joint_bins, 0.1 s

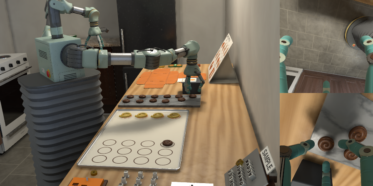R joints 81 30 -71 40 -144 114 18, 652 -363 61, 0 0 -100, -67 74 0, 57, tips 0 -36 146, 31 18 147, -32 18 146. L joints -23 133 12 96 -75 85 -102, 441 442 246, 0 0 -100, 0 -100 0, 142, tips 0 82 147, 71 -41 147, -71 -41 147. Torso joints 367. Base. Camera -541 -1781 651, 49 82 -31, 85 -53 -7

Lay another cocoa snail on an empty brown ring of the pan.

126 127 129 127 128 125 129 101 128 128 128 128 128 128 128 128 128 128 128 128 128 128 128 128 255 128 128 128 128 128 128 128 128 128 128 128 128 128
